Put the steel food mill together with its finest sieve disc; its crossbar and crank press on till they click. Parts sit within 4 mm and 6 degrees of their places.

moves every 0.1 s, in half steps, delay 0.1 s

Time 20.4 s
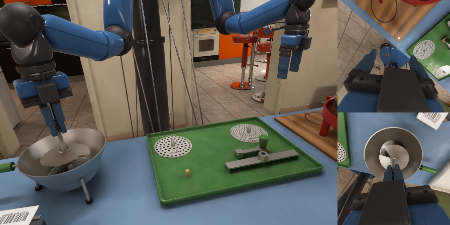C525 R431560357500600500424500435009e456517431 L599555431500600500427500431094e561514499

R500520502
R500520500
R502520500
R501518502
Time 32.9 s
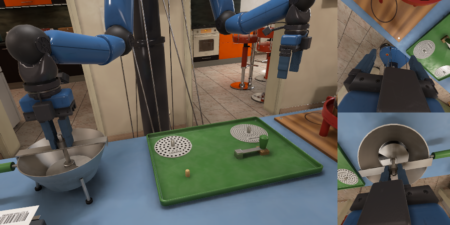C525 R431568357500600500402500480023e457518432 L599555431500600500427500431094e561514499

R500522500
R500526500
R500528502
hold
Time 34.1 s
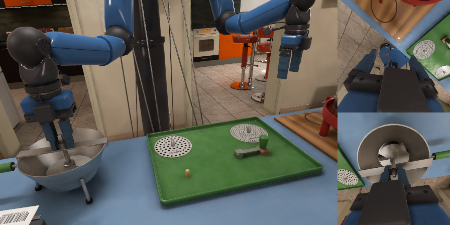C525 R431569357500600500402500480023e457518433 L599555431500600500427500431094e561514499

hold
hold
hold
R500498502500500500525
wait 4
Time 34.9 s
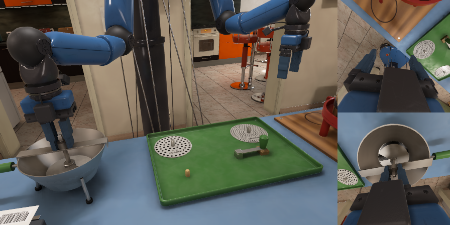C525 R431569357500600500402500479023e457518433 L600555431500600500427500431094e561514499

hold
hold
hold
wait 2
R500474500
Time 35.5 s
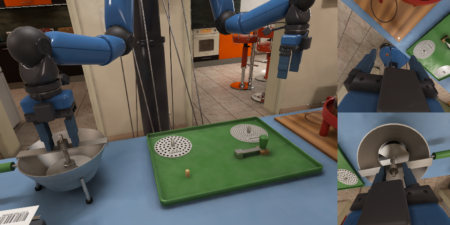C525 R431569358500600500402500479048e457518433 L599555431500600500427500431094e561514499

R502448499
R513432499500504500500
R526426502500510500500
R551438504496520501500
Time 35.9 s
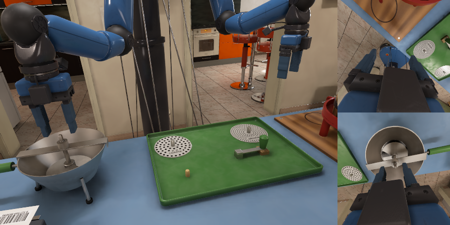C525 R433557357500600499402500482048e457517432 L599555431500600500427500431094e561514499

R575458505492530500500
R590480509494536499500
R596496510497536497500
R596510510501536496500
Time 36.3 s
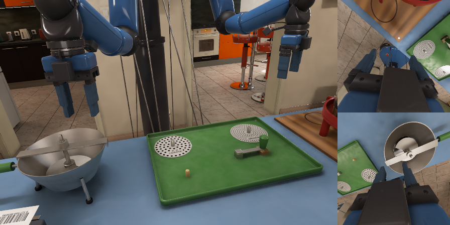C525 R450549359499600495400499505048e461519435 L600555431500600500427500431094e561514499

R594520512505536495500
R593524514507536497500
R595524514507538497500
R595524514505538497500
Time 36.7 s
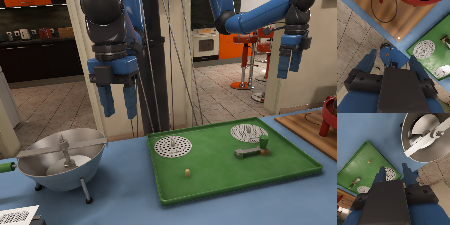C525 R470553362499600498405500533048e466519439 L599555431500600500427500431094e561514499

R595524514502536499500
R595526514500536498500
R595526514500538498500
R595526514500538498500
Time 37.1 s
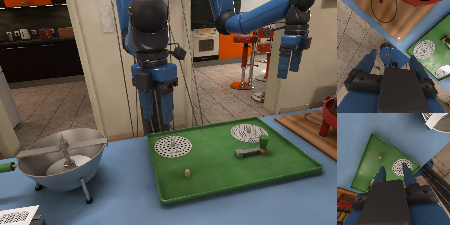C525 R492558366500600500419500558048e469520440 L600555431500600500427500431094e561514499

R595526514500536500500
R595528514498536500500
R595528514499538498500
R593530514500538498500
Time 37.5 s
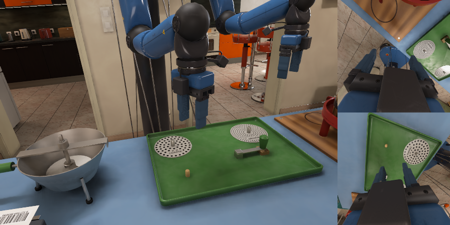C525 R513564369499600500439500579048e474519438 L599555431500600500427500431094e561514499

R594534512500536498500
R589540513499536498500
R584542511499536498500
R568542510500530498500
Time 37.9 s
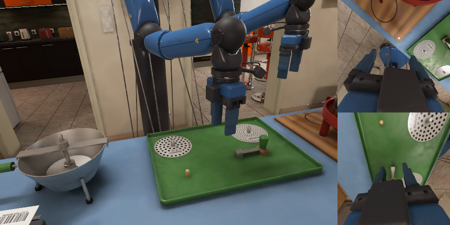C525 R533573373499600500463500593048e482517435 L600555431500600500427500431094e561514499

R550538508500524498500
R532530503500516498500
R520522503
R510512502498502500500
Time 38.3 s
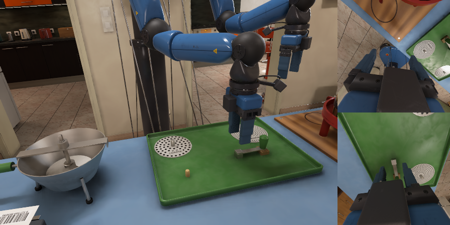C525 R543580374500600501479499598048e488515432 L600555431500600500427500431094e561514499

hold
hold
hold
R498512500
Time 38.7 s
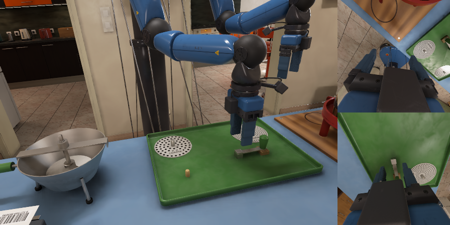C525 R543581374500600500479500598048e489515432 L599555431500600500427500431094e561514499

R496526499
R498536500
R498542500
R498540500
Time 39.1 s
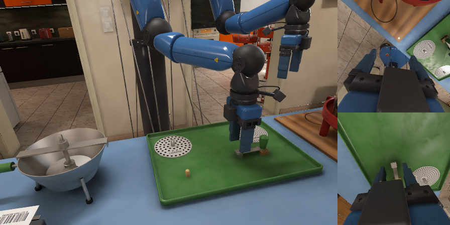C525 R543586374500600500479500598048e489514431 L599555431500600500427500431094e561514499

R500534500
R500524500
R500516500
R500508500
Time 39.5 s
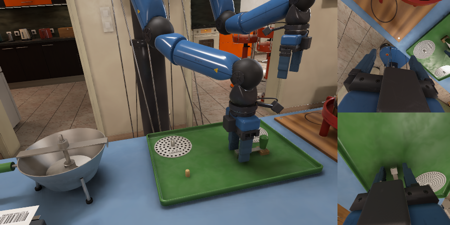C525 R543595374500600500479500598048e490513430 L600555431500600500427500431094e561514499

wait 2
R500500500500500500460
R500500500500500500460
R500498500500500500460
hold
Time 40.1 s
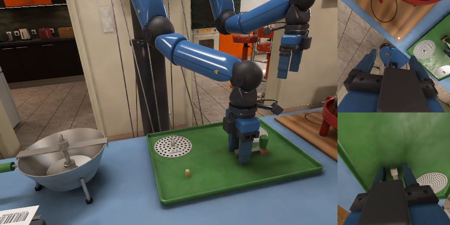C525 R543595374500600500479500598048e490513430 L600555431500600500427500431094e561514499

R500500500500500500460
R500500500500500500472
hold
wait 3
R500480500
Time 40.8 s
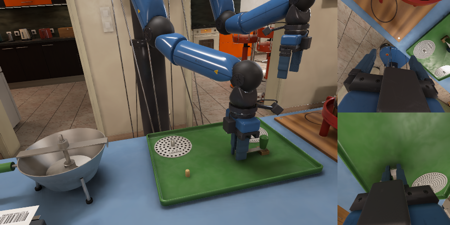C525 R543595374500600500479500598018e491513430 L600555431500600500427500431094e561514499

R498460501
R487444501
R472432497
R448428494
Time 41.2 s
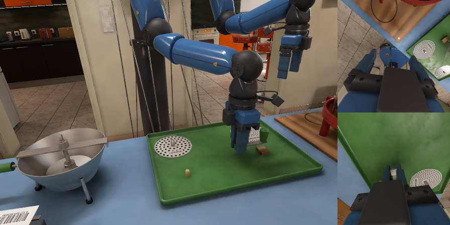C525 R542588374500600499479501598018e488515432 L600555431500600500427500431094e561514499

R427432489
R413446488
R404458488
R398466488
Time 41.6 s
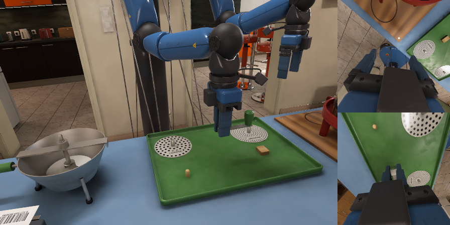C525 R527573371500600499479501598018e480518436 L600555431500600500427500431094e561514499

R396470488
R396472486
R396474486
R396478486
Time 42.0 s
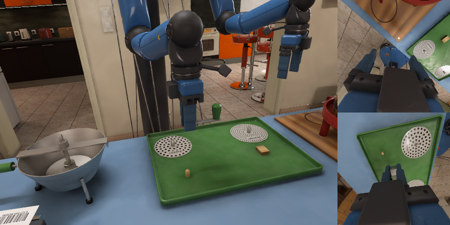C525 R505566368500600500479501598018e472519440 L599555431500600500427500431094e561514499

R395480486
R394478487
R394478487
R395482486
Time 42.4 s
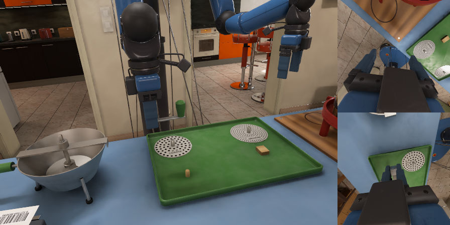C525 R482561365500600500479501598018e468520442 L600555431500600500427500431094e561514499

R395482486
R395482486
R395484486
R395490486
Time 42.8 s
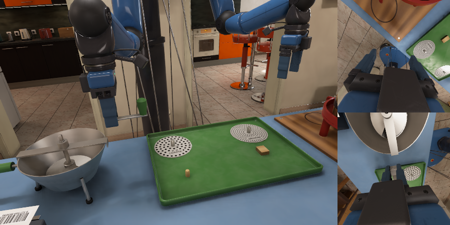C525 R459557361500600500479500598018e464519439 L600555431500600500427500431094e561514499

R398494486
R414500488
R432504490
R454504493
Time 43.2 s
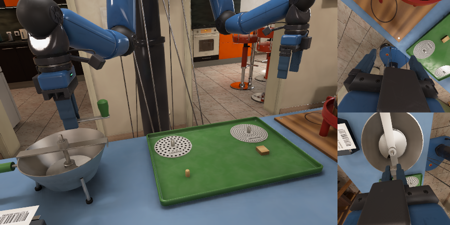C525 R438556358500600500479500598018e458518433 L599555431500600500427500431094e561514499

R472504496
R486502499
hold
hold
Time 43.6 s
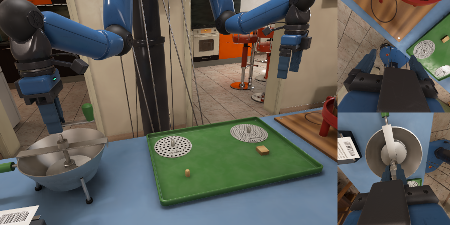C525 R431557357500600500479500598018e456517431 L599555431500600500427500431094e561514499

hold
R500506500
R500512500500498498500
R500514500
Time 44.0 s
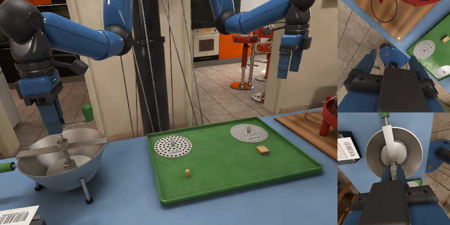C525 R430558357500600500479500598018e456517431 L599555431500600500427500431094e561514499

R500512500500500500500
R500512500
R500512500
hold
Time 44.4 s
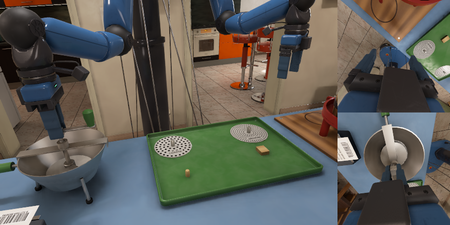C525 R430561357500600500478500598018e456517431 L599555431500600500427500431094e561514499

hold
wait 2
R500506502
R500514502
R500518500
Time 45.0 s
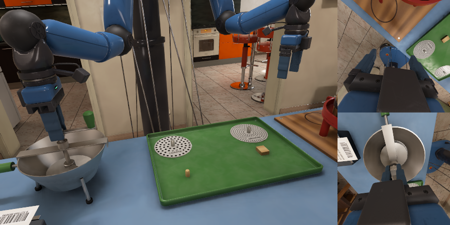C525 R430562357500600500478500598018e456517431 L599555431500600500427500431094e561514499

R500518500
R500520500
R500526500
hold
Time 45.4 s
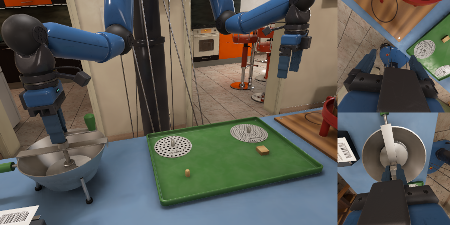C525 R430563357500600499478501598018e456517431 L600555432500600500427500431094e561514499

hold
R500518500
R500510500
R500500500
